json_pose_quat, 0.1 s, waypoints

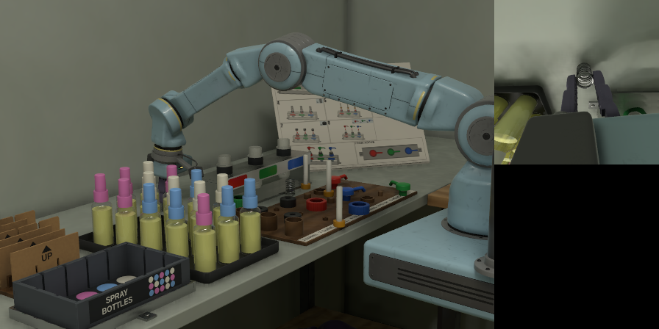R 767 151 817, 15 3 -99, 26 -97 1, 23. Base. Camera -595 1309 1298, 67 -71 -22, -73 -69 -2
{"arm": {"position": [0.767, 0.151, 0.817], "rotation": [0.007, -0.988, -0.132, -0.075], "gripper": 0.023}, "base": [0.000, 0.000, 0.000]}

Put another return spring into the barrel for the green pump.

{"arm": {"position": [0.767, 0.147, 0.822], "rotation": [0.010, -0.989, -0.131, -0.071], "gripper": 0.019}}
